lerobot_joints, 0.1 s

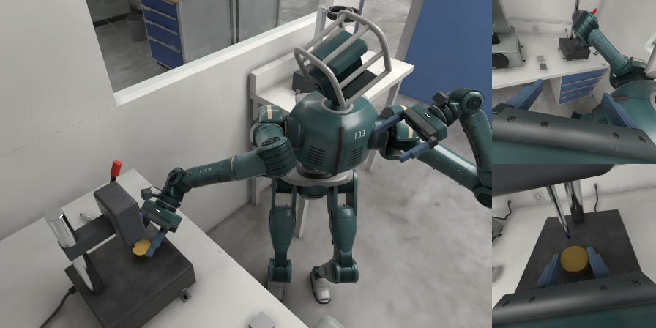R joints 117 -6 111 121 142 62 -108, 424 -573 133, 72 -47 -52, -54 -84 0, 49. L joints 80 39 -10 133 -67 89 26, 260 91 368, 23 -85 -47, -97 -26 -1, 110. Torso joints 347. Camera 965 -285 933, -74 0 -67, 0 100 0
{"right_j1.pos": 117.4, "right_j2.pos": -6.4, "right_j3.pos": 111.4, "right_j4.pos": 121.5, "right_j5.pos": 141.6, "right_j6.pos": 62.0, "right_j7.pos": -108.1, "right_grip.pos": 44, "left_j1.pos": 80.1, "left_j2.pos": 39.0, "left_j3.pos": -10.3, "left_j4.pos": 133.2, "left_j5.pos": -66.7, "left_j6.pos": 89.4, "left_j7.pos": 25.9, "left_grip.pos": 100, "t1.pos": 346.7}

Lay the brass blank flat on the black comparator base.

{"right_j1.pos": 115.5, "right_j2.pos": -4.8, "right_j3.pos": 112.3, "right_j4.pos": 116.4, "right_j5.pos": 142.9, "right_j6.pos": 59.5, "right_j7.pos": -106.8, "right_grip.pos": 35, "left_j1.pos": 79.9, "left_j2.pos": 39.0, "left_j3.pos": -10.1, "left_j4.pos": 133.4, "left_j5.pos": -66.7, "left_j6.pos": 89.3, "left_j7.pos": 25.9, "left_grip.pos": 100, "t1.pos": 347.4}
